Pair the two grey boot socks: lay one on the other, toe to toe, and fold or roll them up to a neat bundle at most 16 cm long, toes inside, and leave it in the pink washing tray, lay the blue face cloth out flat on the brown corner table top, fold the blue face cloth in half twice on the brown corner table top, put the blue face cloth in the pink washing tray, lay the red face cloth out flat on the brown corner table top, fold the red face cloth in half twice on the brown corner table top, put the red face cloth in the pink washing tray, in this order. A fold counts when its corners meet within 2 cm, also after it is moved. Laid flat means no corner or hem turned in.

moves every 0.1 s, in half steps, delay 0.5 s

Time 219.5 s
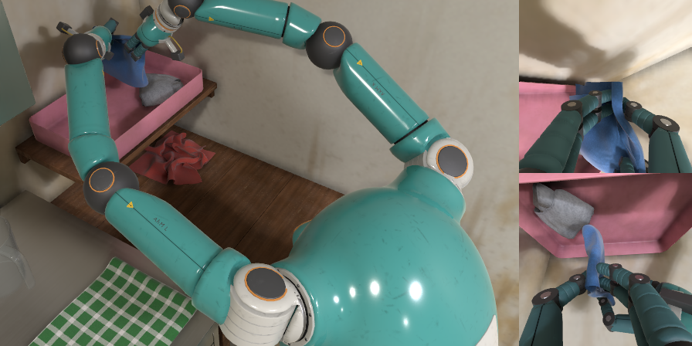C543 R432655519440571537448500415002t500476644i512495644m488496644e538631483 L412656528491541591557427538002t500524644i512505645m488505644e440659408

B469534445
B467535443
B467535443
B469534445
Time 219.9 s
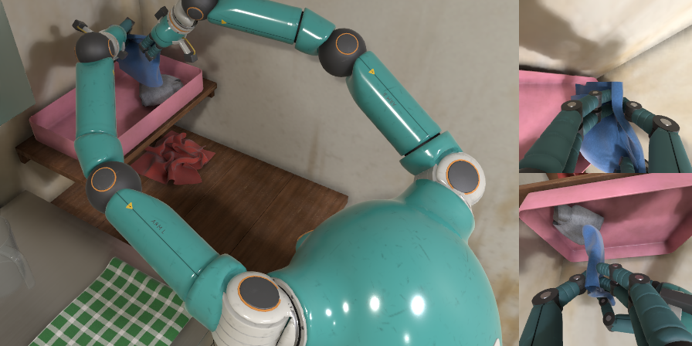C543 R442655520443571542441500420002t500476644i512495644m488496644e544631476 L424656530499541591560427533002t500524644i512505645m488505644e441659408

B472531449
B475527456
B479522464
B485516473
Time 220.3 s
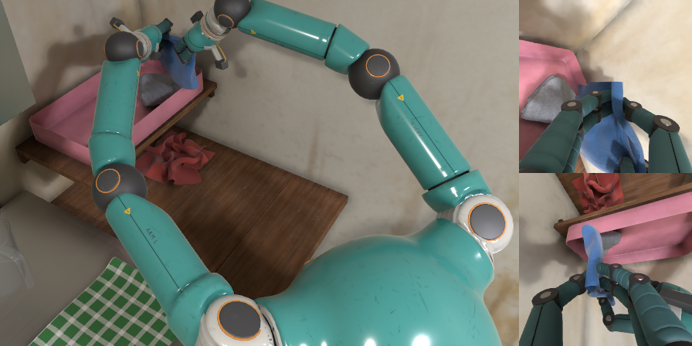C543 R464655516451571551428500431002t500476644i512495644m488496644e556631457 L448656530514541590565427523002t500524644i512505645m488505644e444659407

B491509484
hold
hold
hold
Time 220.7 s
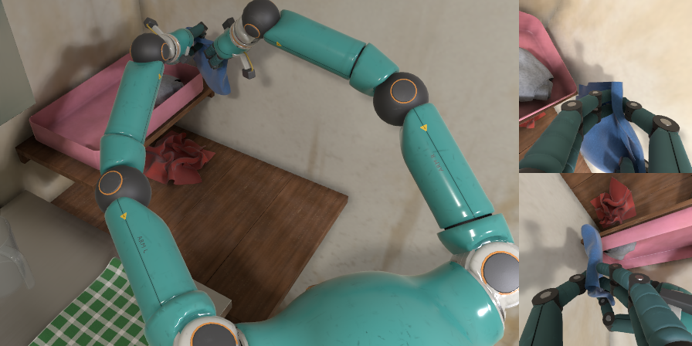C543 R482655511459571558418500442002t500476644i512495644m488496644e565631438 L467656526528541587567427513002t500524644i512505645m488505644e446659406

hold
hold
hold
hold
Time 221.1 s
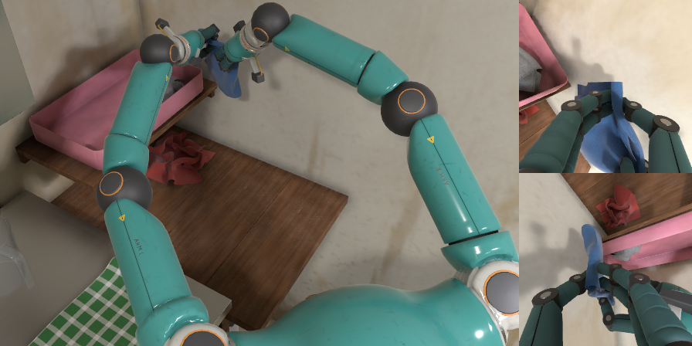C543 R487655509462571559416500446002t500476644i512495644m488496644e567631430 L473656525531540586568427510002t500524644i512505645m488505644e446659406

hold
R509508488497496495500 L509508486491496500500
R521516475493490490500 L516516471479494500500
R532524467489486488500 L525524457470490498500
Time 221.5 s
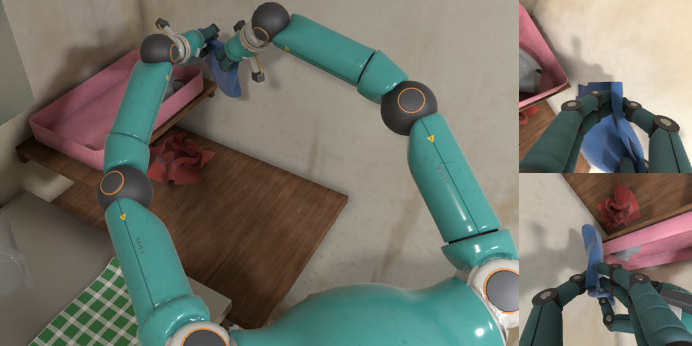C543 R487655509462571559416500446002t500476644i512495644m488496644e567631431 L473656525531540586568427510002t500524644i512505645m488505644e446659406

R538532461487484484500m500499500 L530530450463488499500
R539536459486482483500 L532532446462486500500
R538534457483482482500 L532534446459486499500
R540536456483482482500 L532534446459488499500
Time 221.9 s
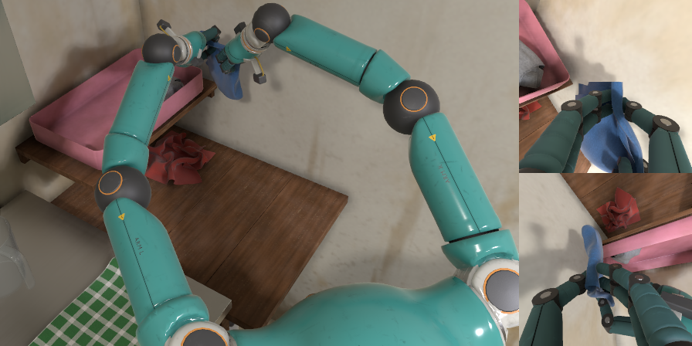C543 R488657507462573557417501444002t500476644i512495644m488496644e568631431 L474657523529545584567428515002t500524644i512505645m488505644e446659405

R541538453485482481500 L534538445461488498500
R547546452488484477500 L539546442461488496500
R550554450489486474500 L543554441463490495500
R552562449489490472500t500502499 L547564443468494495500
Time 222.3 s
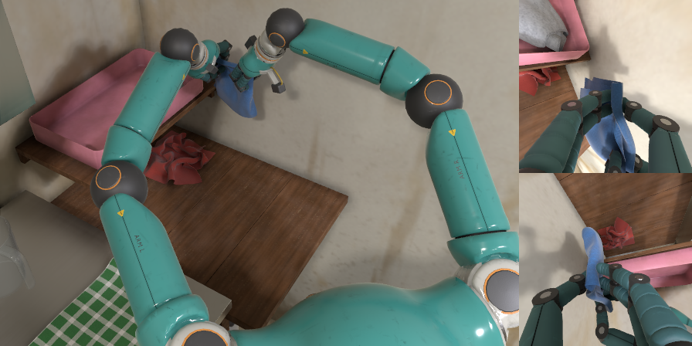C543 R496664498465582545425505434002t500476644i512495644m488495645e578629433 L480664512522566572564435540002t500524644i512505645m488505644e445655404

R551568452494492472500t500504499i500498499m500498499 L549570447473496492500
R552572454498494471500t500501500i500499500m500500499 L548572449481496490500
R551572455500498470500 L549572451484498488500
R550570457503498471500e503494496 L548570454484500488500
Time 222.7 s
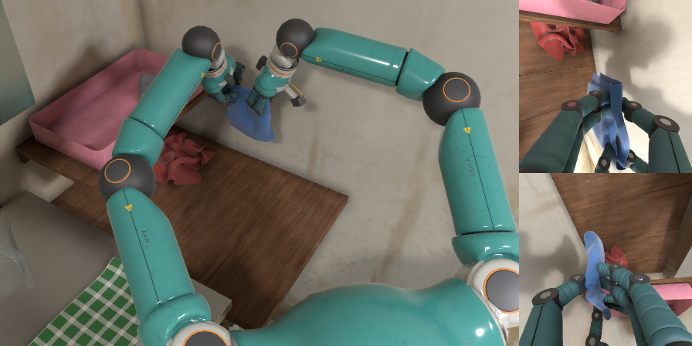C543 R507675486476592531437509423002t500476644i512495644m488495645e587629435 L489676497518585549557451565002t500524644i512505645m488504645e449653405

R548568458501498472500e496496497 L545568458485500490500
R542560464500498475500 L539560463488500491500
R536550469500498479500 L535550468491500491500
R528542476500500484500 L527540474492500493500
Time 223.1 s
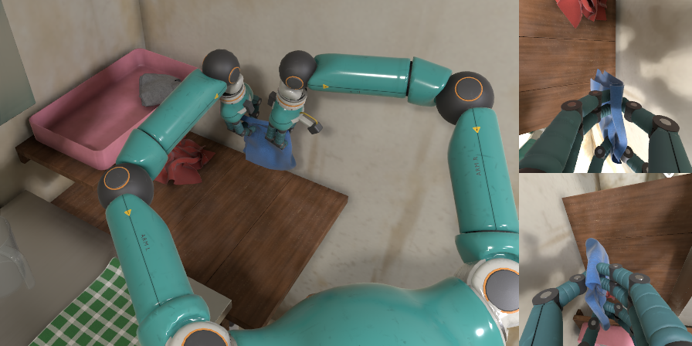C543 R519691475495596528443520420002t500477644i512495645m488495644e592628435 L500692485523591535552458574002t500523644i512505645m488504645e446660406

R522530481501500488500 L519530481495500496500
R510516490499500494500 L510516490496500497500
hold
R500500500
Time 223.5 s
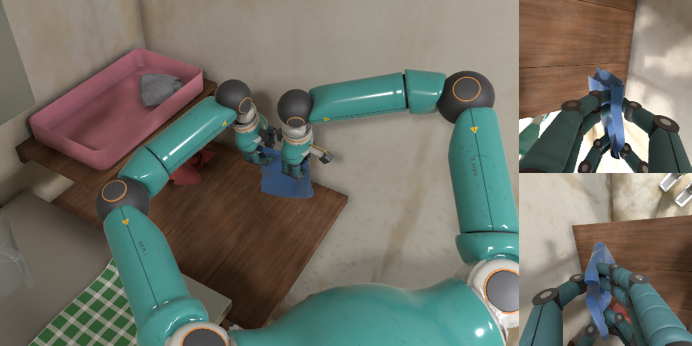C543 R528703468511595529449530420002t500477645i512495645m488495644e591628435 L509704477529592528549461578002t500523644i512505645m488504645e444666406

hold
L500500500
R500500500
hold
